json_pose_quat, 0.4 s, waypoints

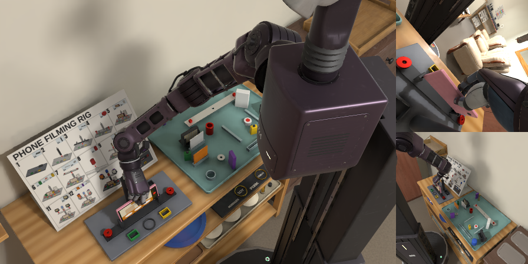R 419 -207 115, 29 5 -95, -46 88 -9, 3, tips 13 31 105, 21 47 105, 6 48 105, -8 36 47, -18 35 43. Base. Camera 334 465 1184, -11 -64 -76, -99 17 -1
{"arm": {"position": [0.419, -0.207, 0.115], "rotation": [0.150, -0.243, 0.958, -0.010], "gripper": 0.003, "thumb": [0.013, 0.031, 0.105], "index": [0.021, 0.047, 0.105], "middle": [0.006, 0.048, 0.105], "ring": [-0.008, 0.036, 0.047], "little": [-0.018, 0.035, 0.043]}, "base": [0.000, 0.000, 0.000]}

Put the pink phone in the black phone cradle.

{"arm": {"position": [0.418, -0.207, 0.116], "rotation": [0.151, -0.242, 0.958, -0.011], "gripper": 0.000, "thumb": [0.016, 0.049, 0.098], "index": [0.018, 0.037, 0.101], "middle": [0.005, 0.039, 0.100], "ring": [-0.008, 0.034, 0.049]}, "base": [0.000, 0.000, 0.001]}
